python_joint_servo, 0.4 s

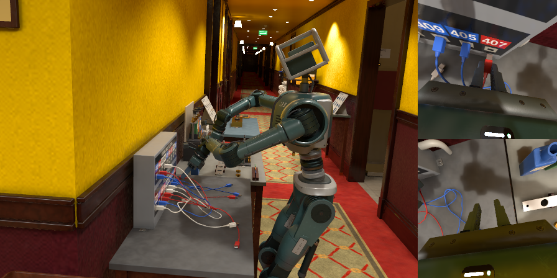R joints 98 62 -112 119 68 -65 62, 459 -266 160, 34 0 -94, 0 -100 0, 29. L joints 61 2 -81 75 27 -78 74, 558 -55 85, 57 0 -82, 0 -100 0, 15. Torso joints 444. Base. Camera 287 1739 645, 8 -98 -20, -99 -9 4
right.servo_j([1.712, 1.089, -1.956, 2.071, 1.183, -1.134, 1.085])
right.gripper.move(0.029)
left.servo_j([1.065, 0.042, -1.418, 1.308, 0.471, -1.365, 1.300])
left.gripper.move(0.015)
torso.move(0.444)
base.move(0.000, 0.000, 0.000)

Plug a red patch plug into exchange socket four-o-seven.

right.servo_j([1.712, 1.089, -1.956, 2.070, 1.183, -1.133, 1.084])
left.servo_j([1.075, 0.021, -1.407, 1.234, 0.481, -1.323, 1.263])
left.gripper.move(0.000)
